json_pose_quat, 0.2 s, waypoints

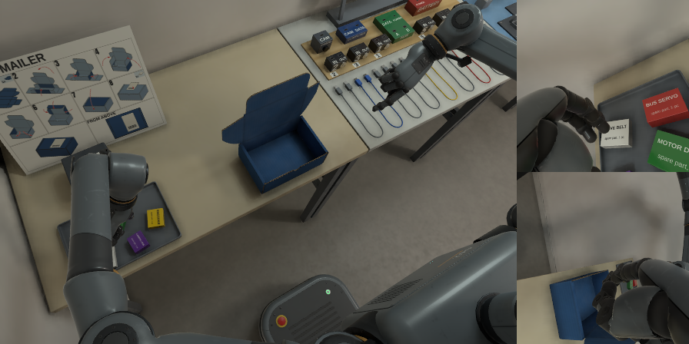R 536 -303 1085, 44 24 -87, -49 87 0, 0, tips 35 77 94, 30 110 120, 6 40 65, -13 37 59. L 553 452 960, 2 -7 -100, 33 -94 8, 60, tips 16 -8 123, 27 -85 125, 6 -85 124, -13 -41 67. Base. Camera 213 315 1791, 34 -26 -90, -49 -87 7
{"right": {"position": [0.536, -0.303, 1.085], "rotation": [0.251, -0.243, 0.935, 0.065], "gripper": 0.000, "thumb": [0.035, 0.077, 0.094], "index": [0.030, 0.110, 0.120], "middle": [0.006, 0.040, 0.065], "ring": [-0.013, 0.037, 0.059]}, "left": {"position": [0.553, 0.452, 0.960], "rotation": [0.038, 0.985, 0.167, 0.005], "gripper": 0.060, "thumb": [0.016, -0.008, 0.123], "index": [0.027, -0.085, 0.125], "middle": [0.006, -0.085, 0.124], "ring": [-0.013, -0.041, 0.067]}, "base": [0.000, 0.000, 0.000]}

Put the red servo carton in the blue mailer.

{"right": {"position": [0.536, -0.303, 1.084], "index": [0.030, 0.110, 0.121]}, "left": {"position": [0.578, 0.482, 0.957], "rotation": [0.024, 0.996, 0.085, 0.007], "thumb": [0.017, -0.008, 0.123]}}
